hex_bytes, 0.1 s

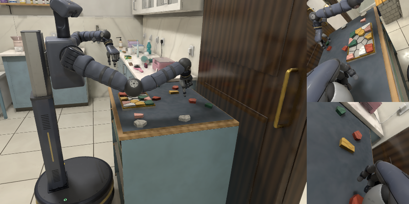R 196 419 1257, 15 99 1, 11 -2 99, 40, tips 14 9 124, 15 85 126, 6 43 74, -10 40 66, -21 39 59. L -296 310 1557, 0 100 0, -61 0 79, 40, tips 15 -9 125, 15 -85 126, 7 -44 74, -10 -41 66, -21 -39 60. Base. Camera 1334, 0 36 93, 100 -1 0

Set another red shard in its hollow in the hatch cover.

76C80C8698057D281A95380080080080080080080080080080080080080080080080080080080080080095C800800800800800800800800800800800800800800800800800800
